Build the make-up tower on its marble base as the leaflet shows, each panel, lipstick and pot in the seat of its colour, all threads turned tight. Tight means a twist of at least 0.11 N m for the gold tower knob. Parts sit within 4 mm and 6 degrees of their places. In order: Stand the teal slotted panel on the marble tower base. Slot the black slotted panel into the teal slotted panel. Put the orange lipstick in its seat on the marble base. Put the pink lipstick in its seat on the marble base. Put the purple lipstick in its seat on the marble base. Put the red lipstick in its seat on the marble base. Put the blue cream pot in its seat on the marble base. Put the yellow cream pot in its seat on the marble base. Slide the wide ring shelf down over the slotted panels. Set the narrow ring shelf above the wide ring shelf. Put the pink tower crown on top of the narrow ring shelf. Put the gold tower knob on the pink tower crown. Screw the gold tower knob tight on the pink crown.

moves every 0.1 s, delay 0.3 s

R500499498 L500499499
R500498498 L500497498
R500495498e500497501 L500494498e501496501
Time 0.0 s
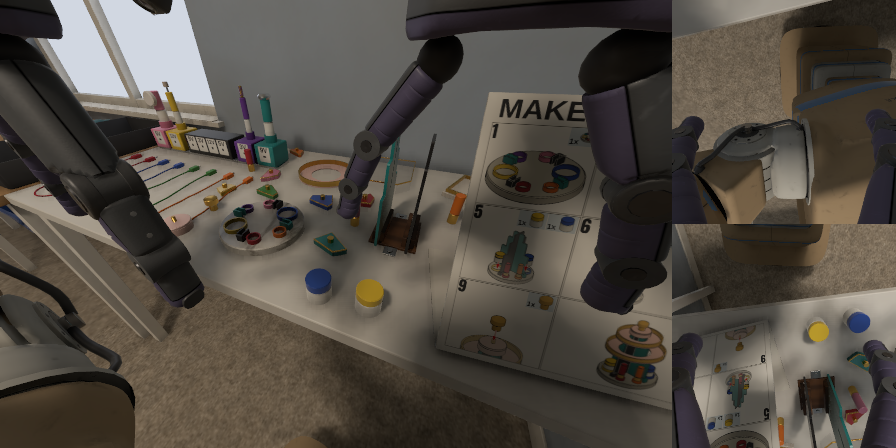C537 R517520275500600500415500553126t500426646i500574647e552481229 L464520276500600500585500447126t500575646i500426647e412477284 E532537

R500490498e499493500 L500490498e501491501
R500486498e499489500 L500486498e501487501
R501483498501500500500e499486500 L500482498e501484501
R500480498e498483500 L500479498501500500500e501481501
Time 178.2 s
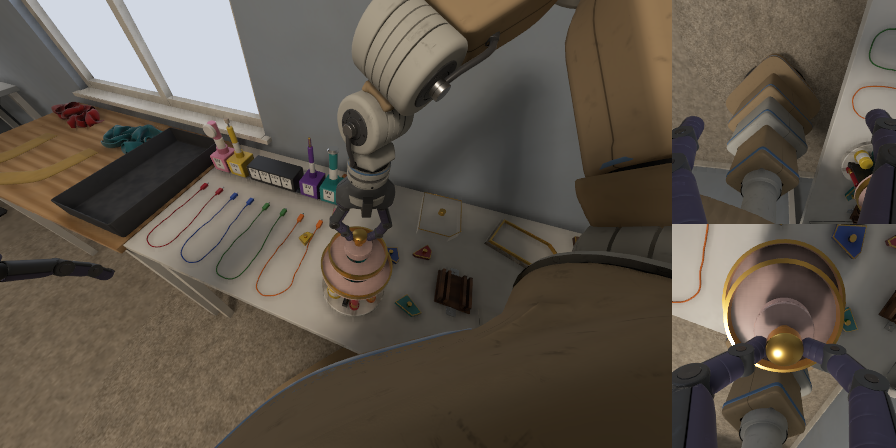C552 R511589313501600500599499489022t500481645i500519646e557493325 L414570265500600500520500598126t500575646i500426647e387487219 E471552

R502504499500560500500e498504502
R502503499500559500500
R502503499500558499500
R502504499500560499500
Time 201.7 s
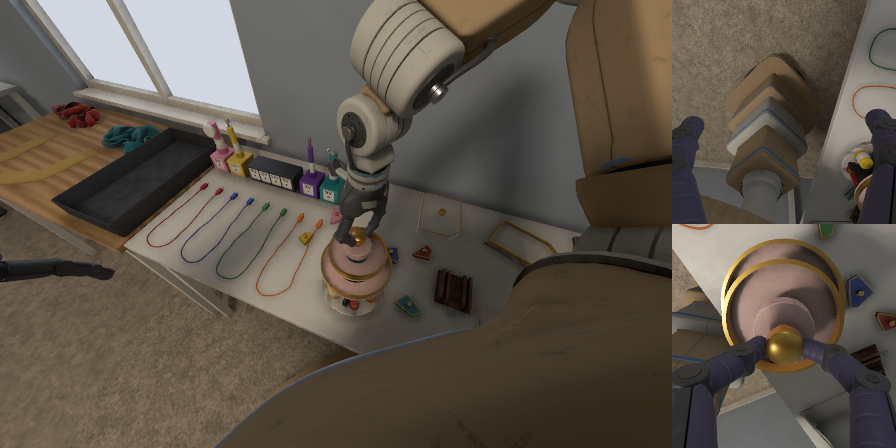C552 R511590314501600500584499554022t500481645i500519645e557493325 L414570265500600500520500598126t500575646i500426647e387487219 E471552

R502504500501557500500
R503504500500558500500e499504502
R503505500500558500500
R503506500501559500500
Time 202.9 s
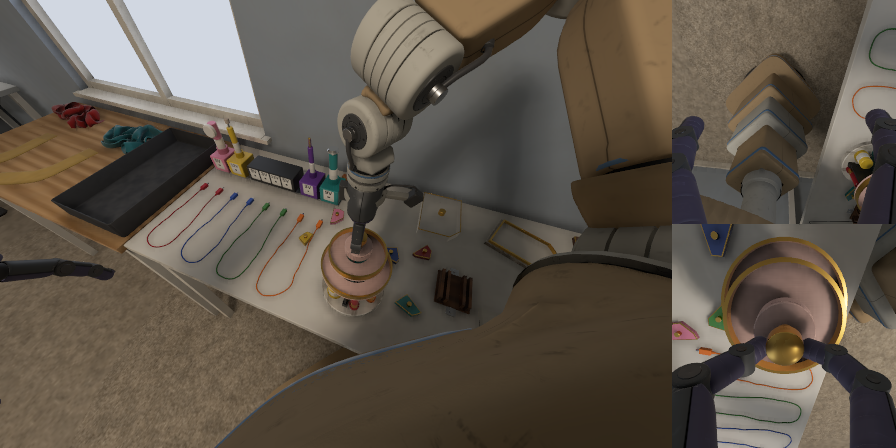C552 R510590314500600501467501405022t500481644i500520645e557495326 L414570265500600500520500598126t500575646i500426647e386487219 E471552

R503509499500559500500e496508504
R503509499500557500500e497508504
R503509499500557500500e496508504
R502509499500555500500
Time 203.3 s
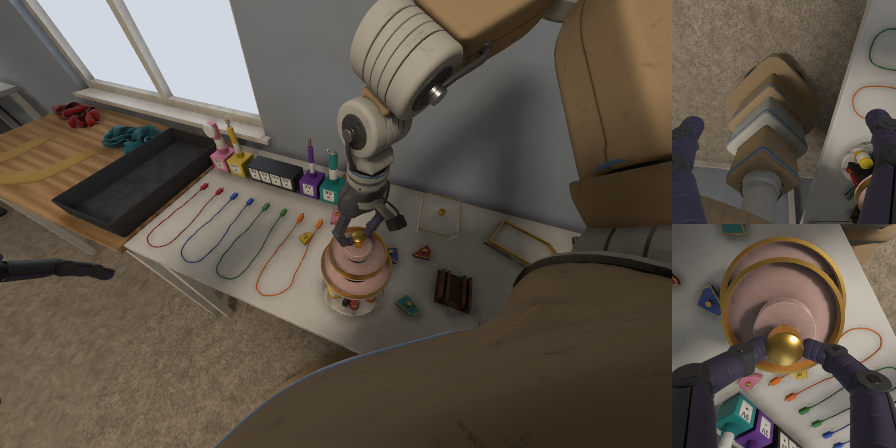C552 R510590314501600501408501460022t500481644i500519644e557496327 L414570265500600500520500598126t500575646i500426647e386487220 E471552

R502509499500536500500
R502509499500515500500
hold
hold
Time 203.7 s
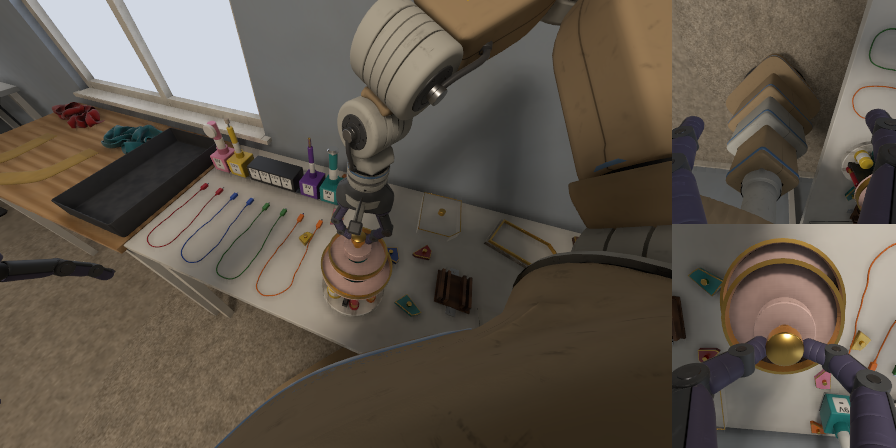C552 R510590314501600501407500538022t500481644i500519644e557497327 L414570265500600500520500598126t500575646i500426647e386487220 E471552

R502505499t500521491i500469486
R502501499t500507498i500488497
R502500499t500499500i500501500
R502499499t500497500i500503500
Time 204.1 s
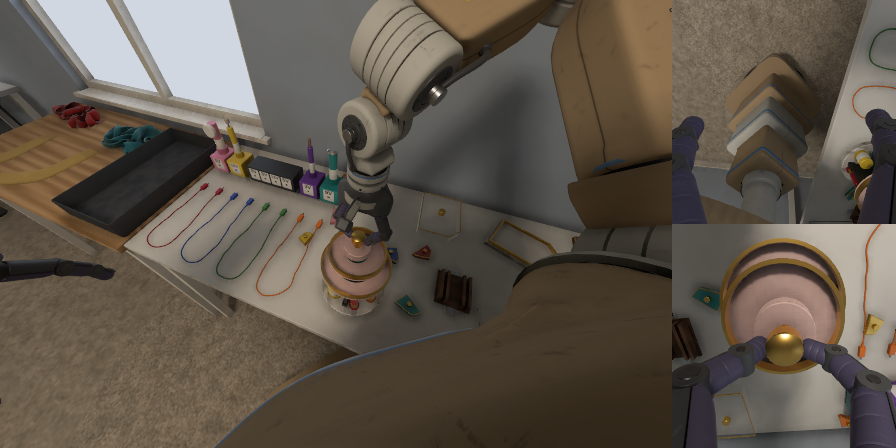C552 R510590314501600501413500549022t500481644i500519644e557497328 L414570265500600500520500598126t500575646i500426647e386487220 E471552

R502496499t500496500i500504500
R501491499t500483501i500516501
R501478499t500484501i500516501
R501467499i500512501
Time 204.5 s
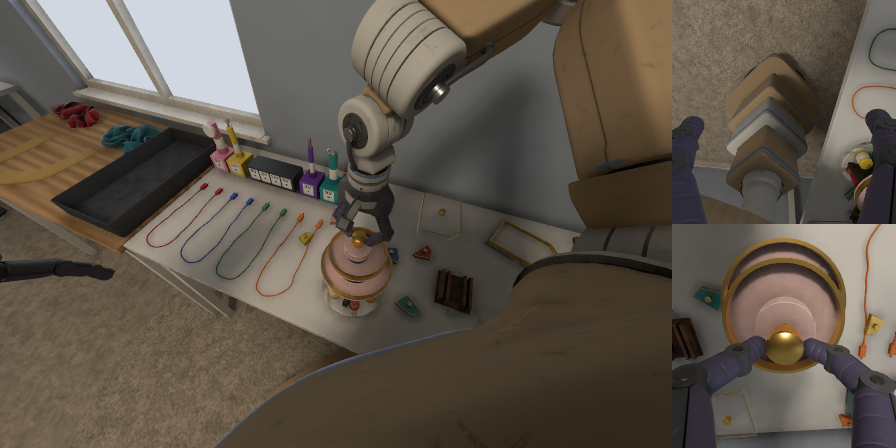C552 R511590313501600500413501549028t500478645i500522645e558497327 L414570265500600500520500598126t500575646i500426647e387487219 E471552

R500461498
R500461498e508480484
R500467499e506483486
R501477499e503489490
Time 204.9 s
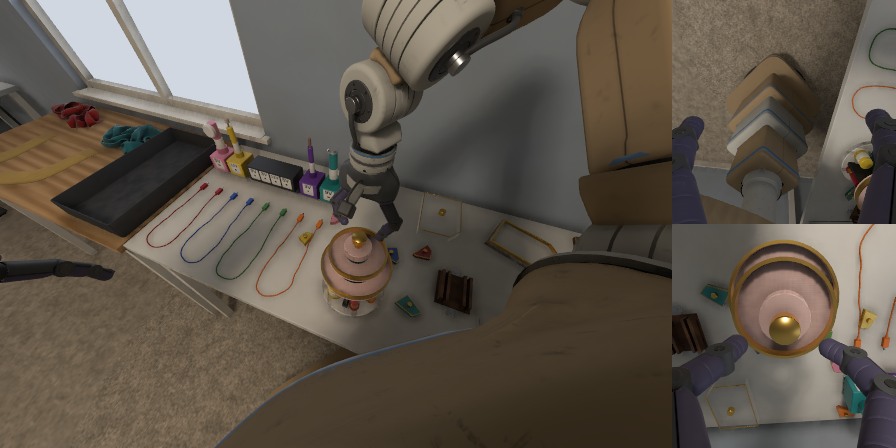C552 R511580313501600501413500549058t500462646i500537646e561493324 L414570265500600500520500598126t500575646i500426647e386487219 E471552

R501487499
hold
hold
hold
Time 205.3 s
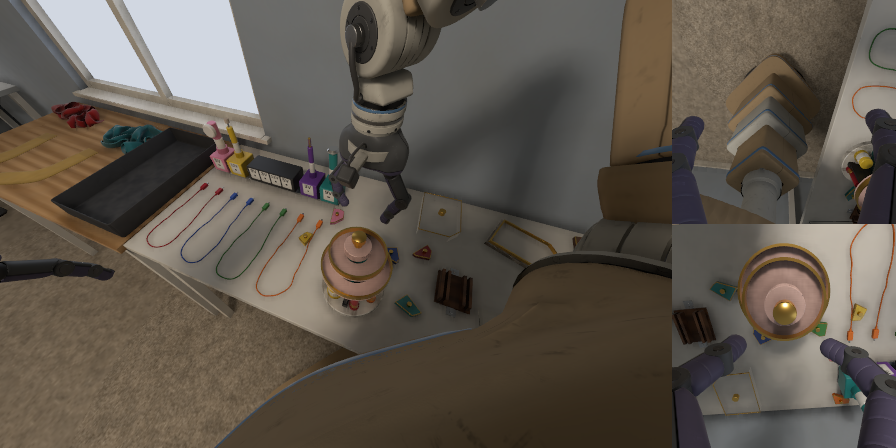C552 R511568313501600501413500549059t500461646i500537646e564486319 L414570265500600500520500598126t500575646i500426647e386487219 E471552

hold
hold
R500500499
hold
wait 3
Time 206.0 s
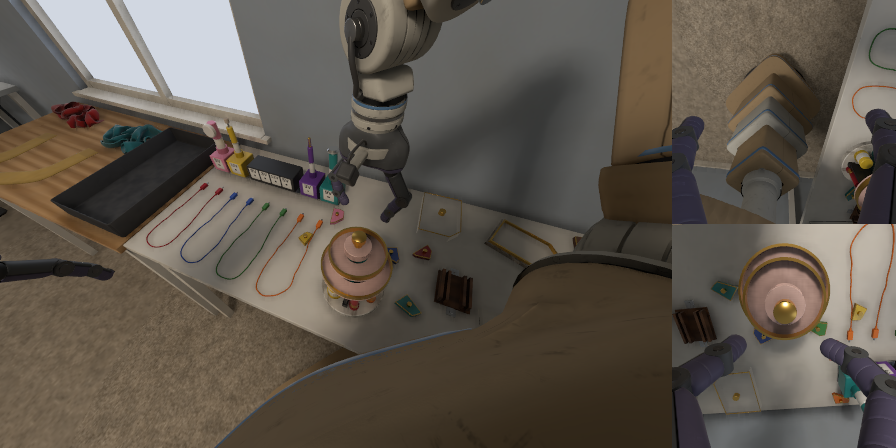C552 R511568313501600501413500549059t500461646i500537646e564485318 L414570265500600500520500598126t500575646i500426647e386487219 E471552

hold
hold
hold
hold
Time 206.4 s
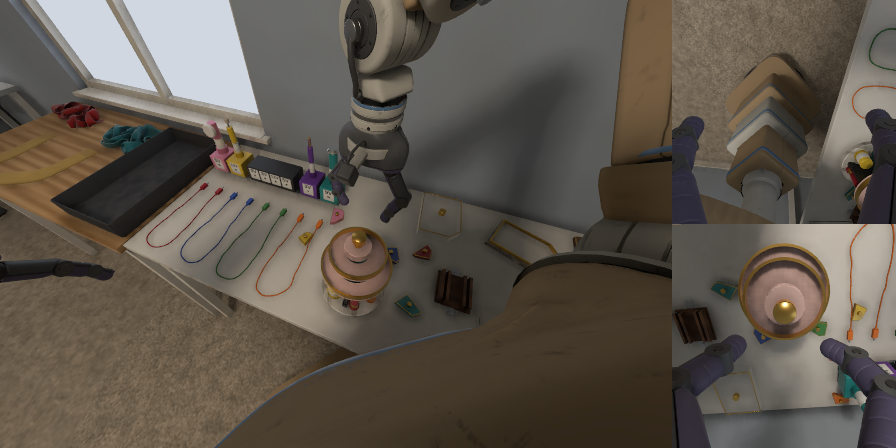C552 R511568313501600501413500549059t500461646i500537646e564485318 L414570265500600500520500598126t500575646i500426647e386487219 E471552

hold
hold
hold
hold
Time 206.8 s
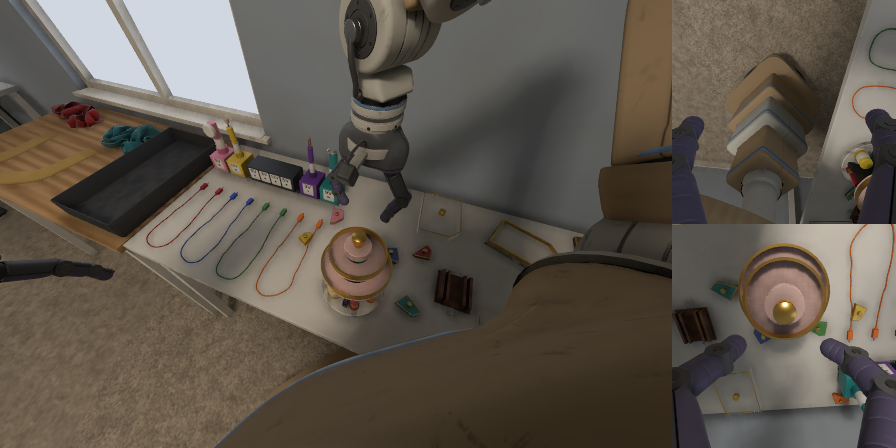C552 R511568313501600501413500549059t500461646i500537646e564485318 L414570265500600500520500598126t500575646i500426647e386487219 E471552

done
